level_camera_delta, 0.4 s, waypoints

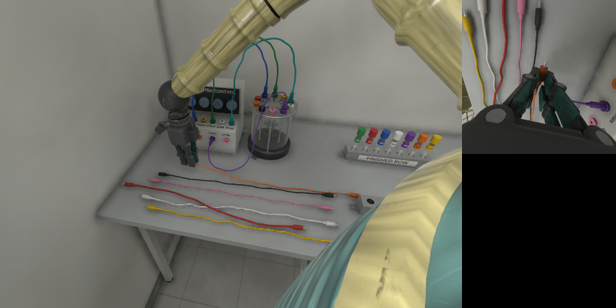R -147 517 568, 5 100 -2, 36 0 93, 12. Base. Camera 602, -1 66 75, 100 1 0

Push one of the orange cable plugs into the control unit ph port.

R492416485500552500488 B500500500
